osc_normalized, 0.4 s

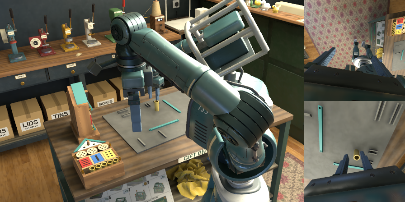R 232 -664 107, 1 2 -100, 78 -62 -1, 35. L 327 228 536, 0 0 -100, 0 -100 0, 110. Base. Camera 319 911 935, -4 -88 -48, -100 8 -5

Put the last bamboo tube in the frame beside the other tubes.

[-0.095, -0.128, -0.005, 0.000, -0.001, 0.011, 0.36, 0.000, 0.000, 0.000, 0.000, 0.000, 0.000, -1.00, 0.000, 0.000, 0.000]
